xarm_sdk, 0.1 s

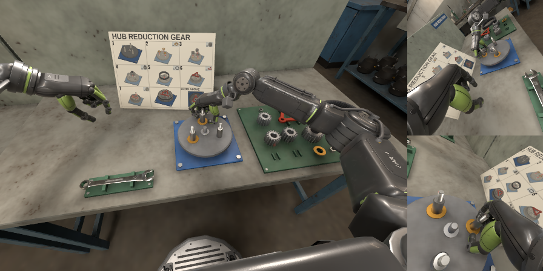R 540 -79 41, -5 15 -99, 56 82 10, 23, tips 17 21 106, 17 72 108, 6 45 65, -10 42 57, -21 41 52. L 482 224 172, 6 -16 -98, -35 92 -17, 17, tips 15 -24 124, 15 -69 125, 6 -44 75, -10 -40 66, -22 -39 60. Base. Head -9 50. Camera 100 -12 488, 63 -10 -77, -16 -99 0
right.set_servo_cartesian([539.7, -78.6, 41.4, 174.2, -7.3, 146.3])
right.set_gripper_position(203)
right.move_thumb(17.2, 20.6, 106.3)
right.move_index(16.9, 72.1, 108.2)
right.move_middle(6.4, 45.0, 64.9)
right.move_ring(-10.4, 42.4, 57.5)
right.move_little(-21.2, 40.9, 52.1)
left.set_servo_cartesian([481.8, 224.5, 171.6, -170.0, -0.1, -159.4])
left.set_gripper_position(152)
left.move_thumb(15.0, -24.3, 124.0)
left.move_index(15.0, -69.1, 125.1)
left.move_middle(6.3, -43.8, 74.5)
left.move_ring(-10.1, -40.4, 66.5)
left.move_little(-21.6, -39.0, 59.6)
base.move(0.0, 0.0, 0.0)
head.move(-9.0, 50.1)

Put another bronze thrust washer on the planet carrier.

right.set_servo_cartesian([538.9, -78.3, 77.8, 174.0, -7.2, 146.4])
right.set_gripper_position(268)
right.move_thumb(15.8, 16.2, 107.3)
right.move_index(15.9, 78.2, 107.8)
right.move_middle(6.4, 43.5, 68.8)
right.move_ring(-10.4, 40.4, 61.0)
right.move_little(-21.2, 39.9, 55.1)
left.set_servo_cartesian([481.6, 224.6, 171.8, -170.0, 0.0, -159.4])
left.set_gripper_position(154)
left.move_thumb(15.2, -24.0, 124.0)
left.move_index(15.4, -69.3, 124.9)
left.move_middle(6.2, -43.9, 74.1)
left.move_little(-20.8, -38.8, 59.4)
base.move(-0.1, 0.1, 0.0)
